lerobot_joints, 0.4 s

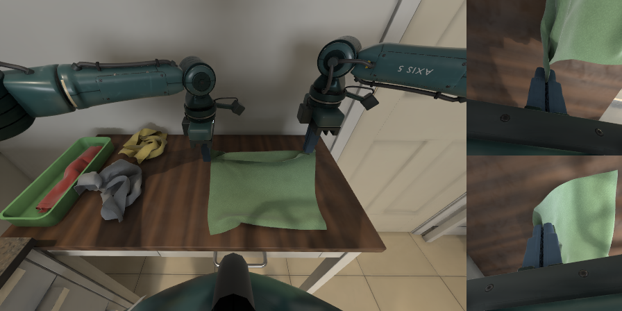R joints 109 41 -103 96 -76 89 -37, 479 -193 984, -1 0 -100, -100 0 1, 2. L joints 100 24 -97 90 99 -87 -24, 481 71 951, 1 0 -100, -100 -1 -1, 2. Torso joints 348. Base. Head 0 42. Camera 113 0 1283, 74 0 -67, 0 -100 0
{"right_j1.pos": 108.5, "right_j2.pos": 41.4, "right_j3.pos": -103.0, "right_j4.pos": 95.8, "right_j5.pos": -75.8, "right_j6.pos": 88.7, "right_j7.pos": -37.5, "right_grip.pos": 1, "left_j1.pos": 100.2, "left_j2.pos": 23.7, "left_j3.pos": -97.3, "left_j4.pos": 90.0, "left_j5.pos": 99.0, "left_j6.pos": -86.7, "left_j7.pos": -24.1, "left_grip.pos": 2, "t1.pos": 348.0, "forward.pos": 0.0, "left.pos": 0.0, "turn_left.pos": 0.0, "pan.pos": 0.0, "tilt.pos": 41.9}

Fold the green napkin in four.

{"right_j1.pos": 104.2, "right_j2.pos": 36.4, "right_j3.pos": -105.9, "right_j4.pos": 85.4, "right_j5.pos": -77.6, "right_j6.pos": 84.1, "right_j7.pos": -43.3, "right_grip.pos": 3, "left_j1.pos": 95.7, "left_j2.pos": 19.6, "left_j3.pos": -99.0, "left_j4.pos": 78.5, "left_j5.pos": 96.2, "left_j6.pos": -83.8, "left_j7.pos": -31.4, "left_grip.pos": 3, "t1.pos": 348.7, "forward.pos": 0.0, "left.pos": -0.1, "turn_left.pos": 0.0, "pan.pos": 0.0, "tilt.pos": 42.0}
